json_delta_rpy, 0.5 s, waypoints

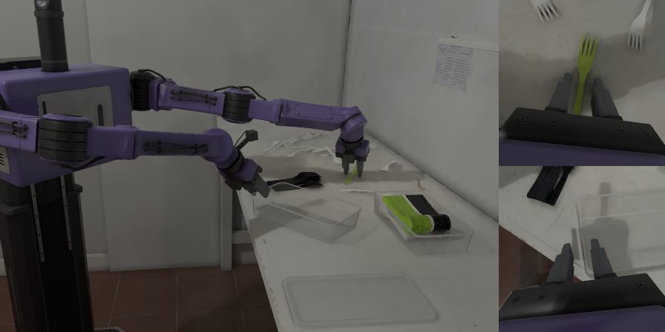R 476 288 909, 15 68 -71, 99 -7 14, 30. L 555 699 871, -9 46 -88, 98 20 0, 34. Camera 1124 -630 1362, -57 76 -32, 80 60 2

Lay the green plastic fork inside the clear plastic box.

{"right": {"position": {"x": -0.9, "y": -0.8, "z": -3.7}, "grip": 0.07}, "left": {"position": {"x": -0.8, "y": -0.8, "z": -3.4}, "rotation": {"roll": -0.3, "pitch": 0.0, "yaw": 0.0}, "grip": 0.07}}
